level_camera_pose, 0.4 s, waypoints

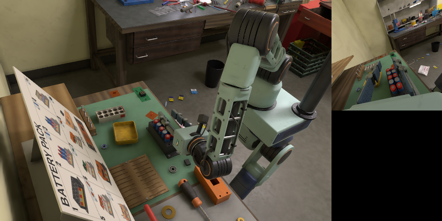R 80 647 687, -42 23 88, 91 9 41, 40. Base. Camera 795, 7 67 74, 99 -11 0
R520662422458523588591509541040 B500500500

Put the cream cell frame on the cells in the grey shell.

R505667432485555582596529497062
